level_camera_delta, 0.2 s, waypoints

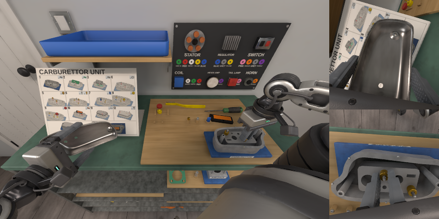R 303 362 273, 0 100 0, -96 0 -29, 14. L -259 314 231, 18 20 96, 11 97 -23, 89. Base. Head -33 40. Camera 450, 0 64 77, 100 0 0

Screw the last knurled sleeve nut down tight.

R500500500499607499496 L500499500501500501490
